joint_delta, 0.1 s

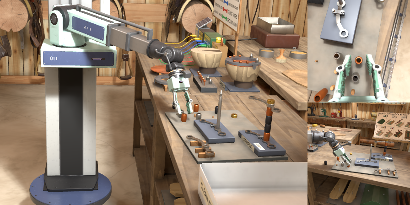R joints -41 84 90 90 -16 -54 30, 646 457 56, 52 16 -84, 30 -95 0, 38. Torso joints 663. Camera 2501 75 713, -94 13 -32, 13 99 4

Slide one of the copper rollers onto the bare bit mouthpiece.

R500484501501497516505500
